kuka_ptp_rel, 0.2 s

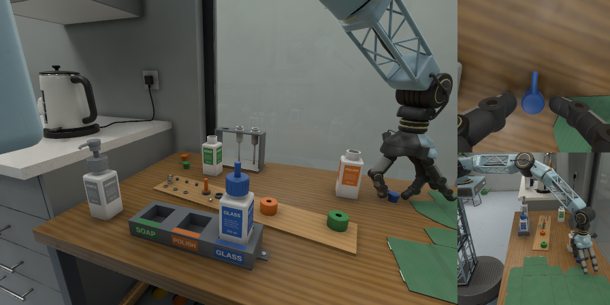R joints 16 83 -36 50 44 58 28, 830 -439 30, 0 0 -100, 25 -97 0, 38, tips 0 -33 175, 30 122 159, 0 29 177, -30 120 161. Torso joints 643. Base. Camera 130 -193 339, 89 33 -32, 35 -94 0

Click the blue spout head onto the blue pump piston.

PTP_REL {A1 0.03, A2 0.11, A3 0.02, A4 -0.12, A5 -0.01, A6 -0.01, A7 0.05}
GRIP(40.9)
SET_thumb({thumb_x 0.0, thumb_y -2.8, thumb_z 1.2})
SET_index({index_x 0.0, index_y 2.4, index_z -1.6})
SET_middle({middle_x 0.0, middle_y 4.5, middle_z 1.4})
